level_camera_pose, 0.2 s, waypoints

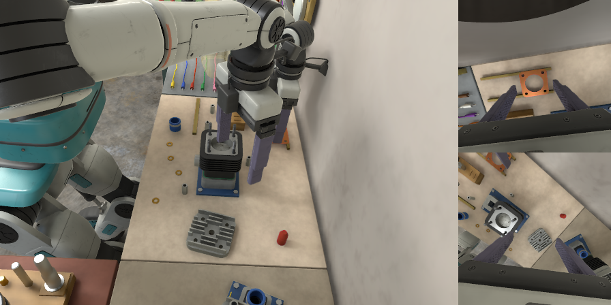R 54 458 455, 0 100 0, 48 0 -88, 108. L 178 603 720, 0 100 0, -1 0 -100, 93. Base. Camera 644, 6 70 71, 100 -8 0
R514615364500600500548500412108 L545651430500600500499500400093 B500500500

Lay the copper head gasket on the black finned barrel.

R516616356500600499561499421108
